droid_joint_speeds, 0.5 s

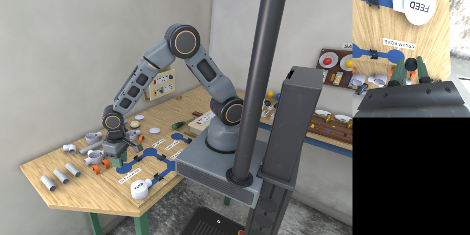R joints -47 31 110 0 38 32, 356 315 113, 1 1 -100, -25 97 1, 26. Torso joints 577. Base. Camera -164 720 626, 48 -75 -46, -84 -54 0

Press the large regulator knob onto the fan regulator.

[0.56, -0.38, 0.67, 0.00, -0.28, 0.22, 0.84, 0.000, 0.000, 0.000, 0.000]
